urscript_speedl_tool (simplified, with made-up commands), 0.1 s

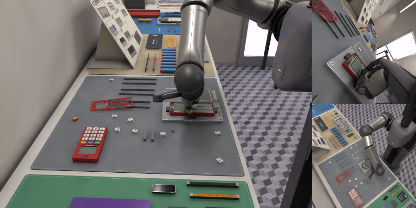R 97 449 738, 15 98 14, 9 -15 98, 6, tips 14 26 91, 15 53 92, 6 36 59, -8 34 53. Base. Camera 473, 0 50 87, 100 1 0

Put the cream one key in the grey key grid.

speedl(in_tool([0.019, -0.001, -0.050, 0.00, 0.00, 0.00]), a=5)
rq_move(235)
set_thumb([0.000, 0.000, 0.000])
set_index([0.000, 0.000, 0.000])
set_middle([0.000, 0.000, 0.000])
set_ring([0.000, 0.007, 0.016])
set_base([0.000, 0.000, 0.00])
